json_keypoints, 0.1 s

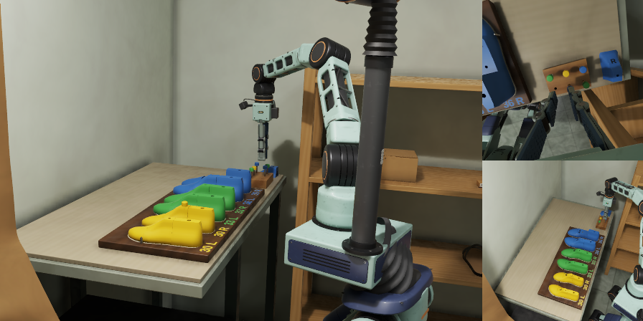R 492 -349 128, -3 0 -100, 34 -94 -1, 26. Base. Camera -472 1195 507, 55 -81 -22, -82 -57 3
{"arm": {"points": [495.0, -349.0, 248.5, 484.1, -327.9, 128.6, 499.7, -371.0, 128.4]}, "base": [0.0, 0.0, 0.000]}

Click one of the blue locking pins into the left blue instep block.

{"arm": {"points": [491.3, -366.4, 247.5, 483.3, -345.5, 127.4, 499.0, -388.7, 127.6]}, "base": [0.0, -0.1, 0.000]}
